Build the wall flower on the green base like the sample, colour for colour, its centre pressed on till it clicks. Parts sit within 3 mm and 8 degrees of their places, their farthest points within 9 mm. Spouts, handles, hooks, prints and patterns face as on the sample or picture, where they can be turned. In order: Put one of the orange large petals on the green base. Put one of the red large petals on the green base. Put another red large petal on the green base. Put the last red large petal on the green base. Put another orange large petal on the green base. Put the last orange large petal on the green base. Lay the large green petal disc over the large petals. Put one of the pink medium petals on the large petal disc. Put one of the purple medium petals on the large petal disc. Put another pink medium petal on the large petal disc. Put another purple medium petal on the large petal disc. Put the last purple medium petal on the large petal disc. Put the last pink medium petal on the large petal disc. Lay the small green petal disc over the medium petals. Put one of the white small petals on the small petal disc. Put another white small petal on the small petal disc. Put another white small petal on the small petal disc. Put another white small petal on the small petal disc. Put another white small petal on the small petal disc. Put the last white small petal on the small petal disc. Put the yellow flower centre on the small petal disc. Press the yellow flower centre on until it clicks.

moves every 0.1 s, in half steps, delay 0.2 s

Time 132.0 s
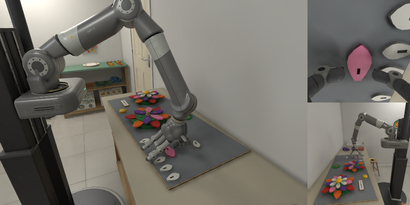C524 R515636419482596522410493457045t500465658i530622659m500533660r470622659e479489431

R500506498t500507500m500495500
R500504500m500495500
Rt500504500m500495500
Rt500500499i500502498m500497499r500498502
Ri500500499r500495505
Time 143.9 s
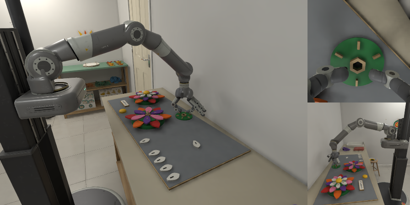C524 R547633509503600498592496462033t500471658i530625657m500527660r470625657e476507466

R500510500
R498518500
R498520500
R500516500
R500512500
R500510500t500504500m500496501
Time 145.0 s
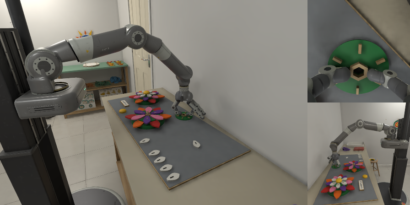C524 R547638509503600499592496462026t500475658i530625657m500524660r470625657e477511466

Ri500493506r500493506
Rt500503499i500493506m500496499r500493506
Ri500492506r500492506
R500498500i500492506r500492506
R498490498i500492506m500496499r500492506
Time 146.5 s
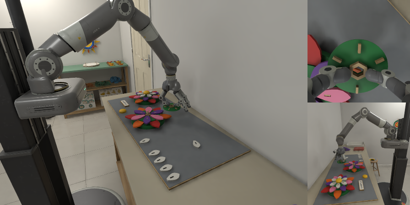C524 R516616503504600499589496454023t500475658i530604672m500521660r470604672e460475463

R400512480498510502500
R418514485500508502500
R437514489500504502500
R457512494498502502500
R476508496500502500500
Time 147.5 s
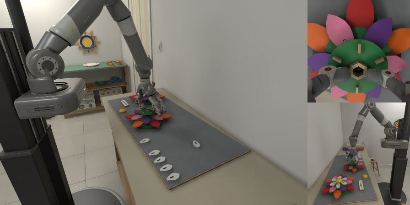C524 R487621498503600498584496446023t500475658i530604672m500521660r470604672e449466467

R498502500
hold
hold
R498500498
R498500496
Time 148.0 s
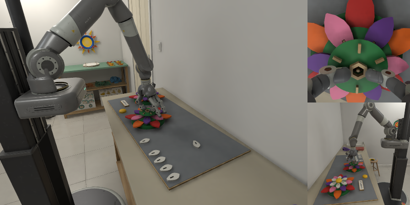C524 R488622498503600498584497446023t500475658i530604672m500521660r470604672e450467467

hold
R500502500
R500504500
R498504500
R500502498
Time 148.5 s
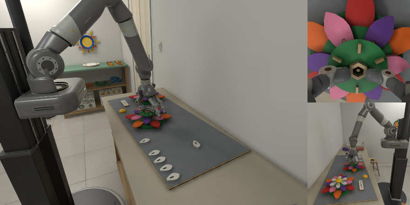C524 R487623498503600498584497446023t500475658i530604672m500521660r470604672e450467467

hold
R502502500
hold
R500504500
R500506500
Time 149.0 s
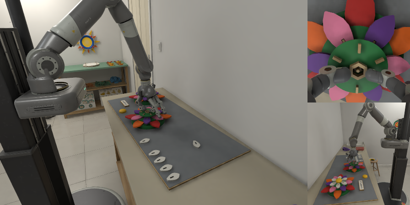C524 R487624498503600498584497446023t500475658i530604672m500521660r470604672e451468467

R500510500
R500512500
R498508500
hold
hold
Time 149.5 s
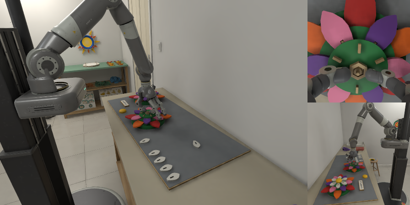C524 R487626498503600498584497446023t500475658i530604672m500521660r470604672e451469468

hold
Rm500496498
Rt500501500m500499500
Rt500499500m500501500
Rt500497500m500502500
Rt500496500m500504500
Rt500496500i500507496m500506500r500507496
Ri500513492r500513492
Ri500515490r500515490
Ri500513490r500513490
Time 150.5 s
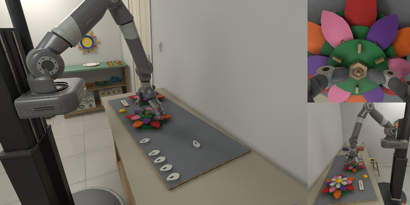C524 R487626498503600498584497446033t500471658i530610668m500527660r470610668e451469468

hold
R500498500i500505495r500505495
R500492500i500503497r500503497
R502486498
R507482493502498500500
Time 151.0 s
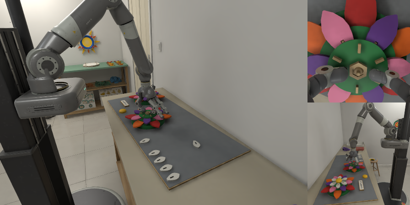C524 R487625498503600498584497446035t500470658i530623658m500528660r470623658e451469468

R515478487502496500500
R526474472500492498500
R539472457500486498500
R555480441502482500500
R568496426502478500500
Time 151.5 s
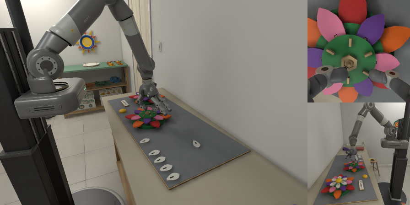C524 R493619492504600499588496452035t500470658i530624657m500528660r470624657e452464461

R577508417504474500500
R583514413504472498500
R585518409504472498500
R585522409504472498500
R585524409504472498500
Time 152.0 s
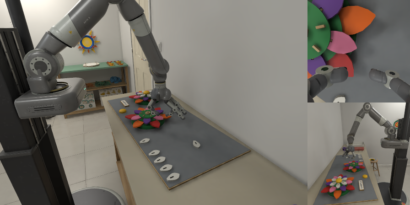C524 R517621467505600503598496478035t500470658i530624657m500528660r470624657e465469440

R585526409504472500500e544550406
R585526409504472500500e540556406
R583526411504474498500e533556415
R574524422502476498500e526554430
R563522433502480498500
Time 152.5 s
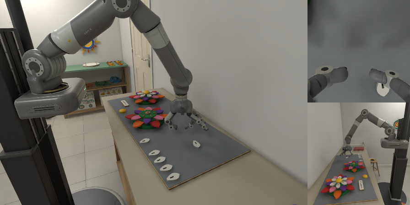C524 R540629442503600508600496504035t500470658i530624657m500528660r470624657e476483415

R548520448502484498500
R535516463502488498500
R520510478
R509506489500498500500
R504504496
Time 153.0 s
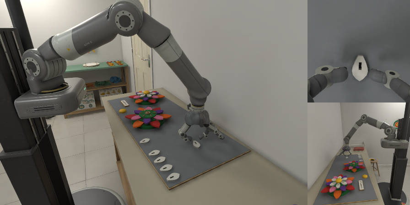C524 R550633431503599510599495516035t500470658i530624657m500528660r470624657e481494405

hold
hold
hold
R500508500
R500518498
R500522498
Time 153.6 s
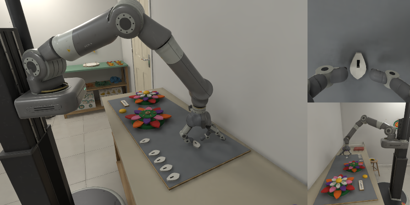C524 R550634431503599510599496516035t500470658i530624657m500528660r470624657e481496405

R502518500500498498500
R502514500
R500508500t500504500m500495500
R500504500t500505500
R500502500m500495500
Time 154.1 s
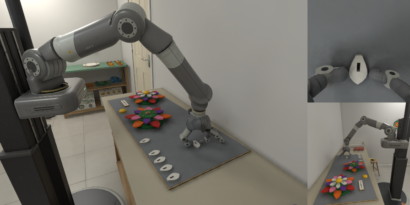C524 R550639430503599510598495517033t500471658i530624657m500527660r470624657e482499405

Rt500503500m500495500
Rt500499500m500498499
Rt500500499i500497503m500497498r500497503
Ri500496504r500496504
Rt500502499i500494505m500497499r500494505
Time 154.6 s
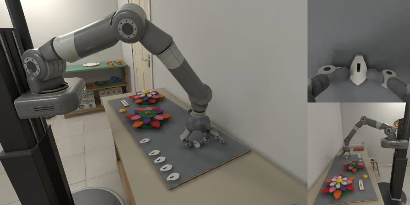C524 R550639430503599510598495517026t500473658i530624657m500523660r470624657e482499405

Ri500492506r500492506
R500498500i500492506r500492506
R500492500i500494505r500494505
R498482500i500495503r500495503
R493468507
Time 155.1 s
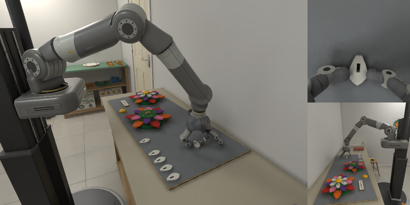C524 R550638430503599510598495517026t500473658i530614666m500522660r470614666e482498405

R483458515500498500500
R468452531500496500500
R454448544500492502500
R439450561500490502500
R426454576500488502500
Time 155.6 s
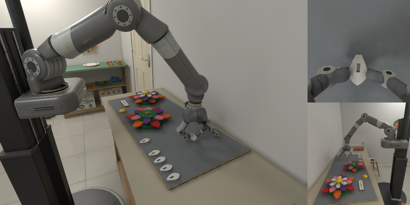C524 R542625438503599510598495521026t500473658i530610667m500522660r470610667e477486407

R415466585500486502500
R411478588500486502500
R409492586500486502500
R411500586502484502500e484476544
R411506588502484502500e486484545
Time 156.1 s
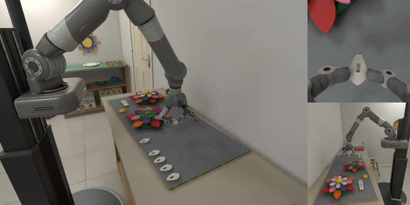C524 R518619462501599510594495534026t500473658i530610667m500522660r470610667e469472419

R413508586500486502500e487488555
R422510579500488502500
R433510566502490502500
R448510549502492502500
R463508535500494500500
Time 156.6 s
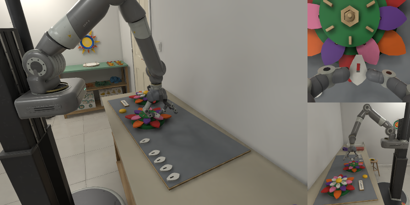C524 R497621483499599511589496545026t500473658i530610667m500522660r470610667e465468434

R480506520500496500500
R493504509
hold
R500500500
hold
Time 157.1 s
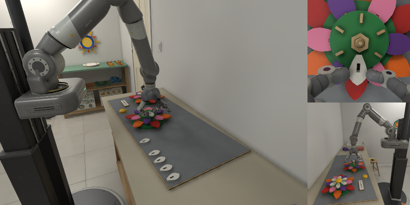C524 R493623487499599511588496547026t500473658i530610667m500522660r470610667e464468439

hold
R502504500
R504508500
R502508500
R500506500
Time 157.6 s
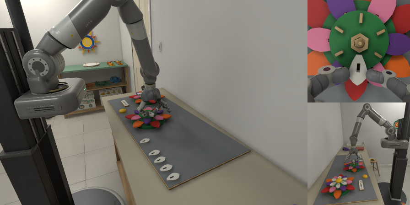C524 R493623487499599511588496547026t500473658i530610667m500522660r470610667e465469439

R498504498
R496504498
R496504500
R498502502
R500504502
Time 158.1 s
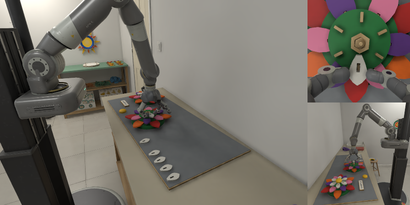C524 R493625487499599511588496547026t500473658i530610667m500522660r470610667e466470439

R502506502
R502506500
hold
R500502498
hold
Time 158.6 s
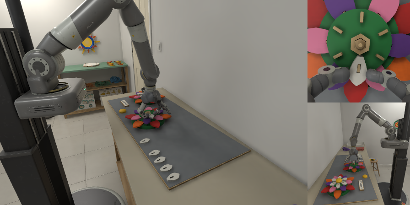C524 R493626487499599511588496547026t500473658i530610667m500522660r470610667e466471440

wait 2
Rt500501500m500499500
R500500500t500499500m500501500
Rt500497500m500502500
Rt500496500m500504500
Rt500497500i500503498m500505500r500503498
Rt500499500i500508494r500508494
Ri500509494r500511492
R500498500i500508495r500510493
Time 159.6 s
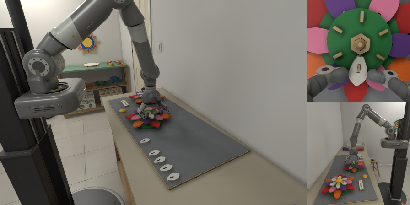C524 R493626487499599511588496547033t500470658i530612666m500527660r470612666e466471440

R500494500i500506496r500507495
R500488498i500504496
R501486490500494500500
R502486478500488500500i500504497
R505484459500478500500i500503497
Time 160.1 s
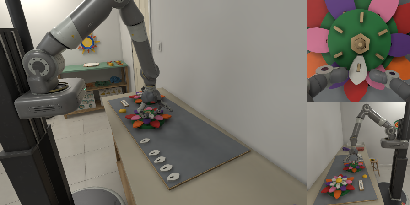C524 R493624486499599511587495549035t500470658i530620661m500528660r470624657e465469438

R509482439500466500500i500504496r500501499
R513486415498454502500
R513492397498444502500
R515496386498436500500
R516500380498434500500
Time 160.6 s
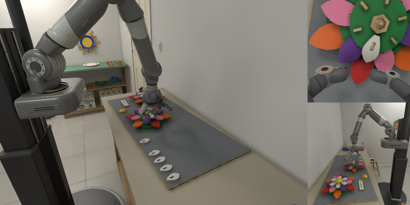C524 R496620467495599509564496577035t500470658i530624657m500528660r470625657e466468420

R516502378498434500500
R516506378498432500500e490516408
R516514378498432500500
R516524380498434500500
R517532386498436498500
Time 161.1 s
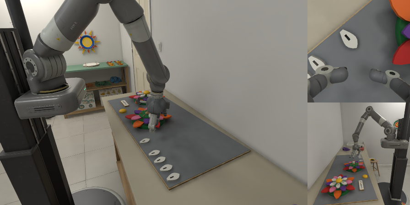C524 R499621436491600504511497599035t500470658i530625657m500528660r470625657e463471394

R513538397498442498500
R511538415498452498500
R508534433498462498500
R506526457498476498500
R502516478498488500500
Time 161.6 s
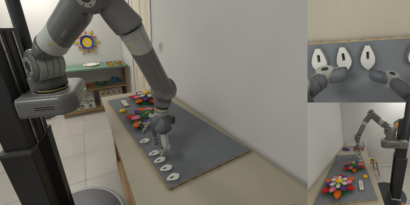C524 R503631407491600498455498589035t500470658i530625657m500528660r470625657e463480380

R501508492
R502502498
hold
hold
R500508502
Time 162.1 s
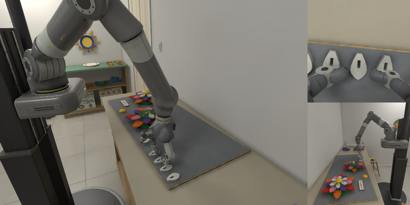C524 R504634404491600497450498587035t500470658i530625657m500528660r470625657e463482379

R500518502
R500520502
R500518502
R500514502
R502508502t500504500m500496500
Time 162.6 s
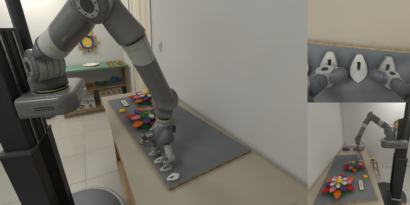C524 R504638404491600497450498587035t500470658i530625657m500528660r470625657e466484379

R502504500t500505500m500495500
R500504500m500495500
Rt500503501m500495500
Rt500497501m500499500
Rt500499499i500497503m500497498r500497503
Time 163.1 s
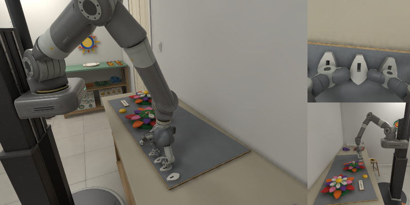C524 R504639404492600497450499587026t500474658i530625657m500523660r470625657e466485380

Ri500494505r500493506
Rt500501500i500493506m500496499r500493506
Ri500492506r500494505
R500498498i500492506r500494504
R500492498m500497499r500495504
